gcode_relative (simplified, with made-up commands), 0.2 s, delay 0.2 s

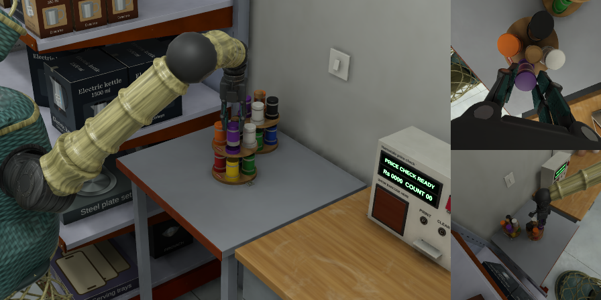R 713 -264 216, 0 0 -100, 59 -81 0, 38. Base. Camera -626 -1546 1223, 61 60 -51, 70 -71 1

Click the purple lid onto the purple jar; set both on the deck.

G91 G1 X0.5 Y1.8 Z-3.7 A0.0 B0.0 C0.0 S0.0
